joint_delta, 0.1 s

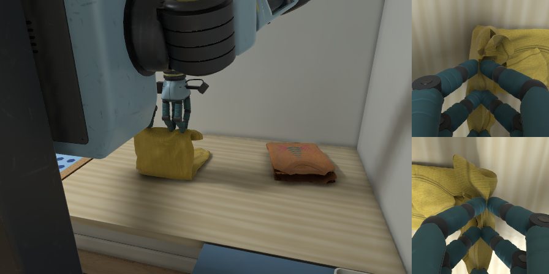R joints 109 26 -117 111 -81 67 81, 407 -62 178, 2 0 -100, -100 2 -2, 0, tips 19 -1 131, 19 14 131, -19 7 133, -19 -7 133. L joints 87 28 -95 109 -96 85 79, 410 47 179, 2 0 -100, 100 -2 2, 0, tips 19 7 131, 19 -8 133, -19 -3 132, -19 6 132. Torso joints 756. Base. Camera -328 -364 465, 89 27 -38, 28 -96 -2

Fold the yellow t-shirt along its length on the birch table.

R504503499526493497524500t500529477i500456467m500456461r500544460 L499507498530496501523500t500469478i500546461m500542461r500458463 B500500500
